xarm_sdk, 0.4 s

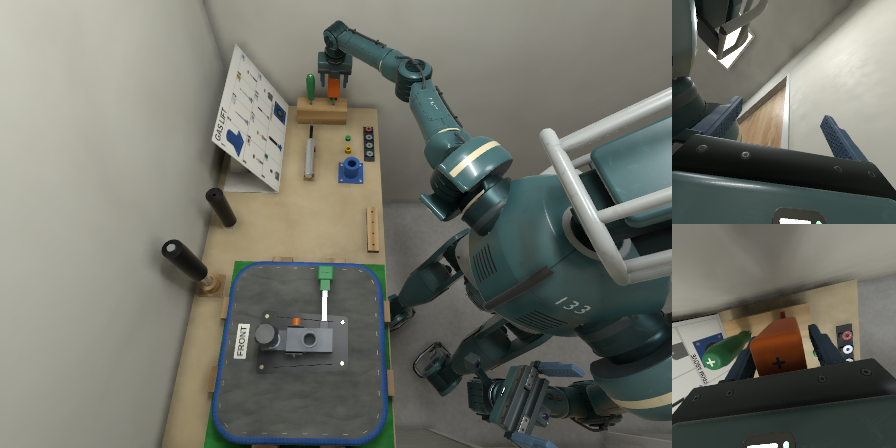R -85 -845 164, -11 -18 -98, -80 60 -2, 66. L 226 156 421, -6 11 99, 95 31 2, 110. Base. Camera 495 -66 964, -29 -35 -89, -81 59 3
right.set_servo_cartesian([-84.6, -844.5, 164.5, -178.9, -12.5, -126.9])
right.set_gripper_position(511)
left.set_servo_cartesian([226.1, 156.3, 420.8, 1.4, -6.8, -71.9])
left.set_gripper_position(850)
base.move(0.0, 0.0, 0.0)

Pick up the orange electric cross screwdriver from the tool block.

right.set_servo_cartesian([-86.6, -847.0, 163.3, -178.8, -12.7, -126.6])
right.set_gripper_position(202)
left.set_servo_cartesian([226.1, 156.4, 420.7, 1.4, -6.8, -71.9])
base.move(-0.2, 0.0, 0.0)
